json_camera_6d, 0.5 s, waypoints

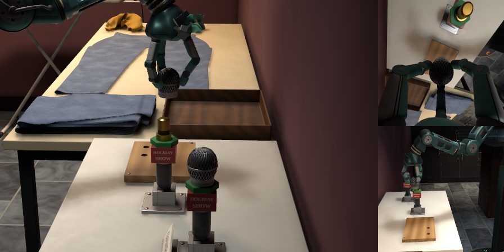R -44 -103 1380, 0 94 33, -99 -6 15, 45, tips 0 -30 152, 27 16 152, -27 16 152. Base. Camera 605, 1 -94 -33
{"arm": {"position": [-0.044, -0.103, 1.380], "rotation": [-0.156, 0.330, -0.931, -0.988, -0.056, 0.145], "gripper": 0.045, "thumb": [0.000, -0.030, 0.152], "index": [0.027, 0.016, 0.152], "middle": [-0.027, 0.016, 0.152]}, "base": [0.000, 0.000, 0.000]}

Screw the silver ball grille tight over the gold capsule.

{"arm": {"position": [-0.049, -0.063, 1.274], "rotation": [-0.166, 0.330, -0.929, -0.986, -0.059, 0.155], "gripper": 0.030, "thumb": [0.000, -0.019, 0.148], "index": [0.014, 0.008, 0.147], "middle": [-0.012, 0.007, 0.146]}, "base": [0.000, 0.000, 0.000]}
